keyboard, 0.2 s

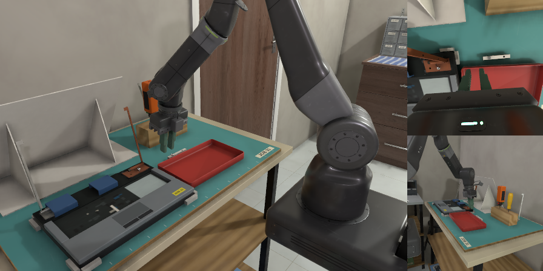R -116 439 847, -13 98 12, 67 0 74, 19. Base. Camera 1325, 0 43 90, 100 1 0

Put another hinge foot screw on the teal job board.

> a24 r7 s34
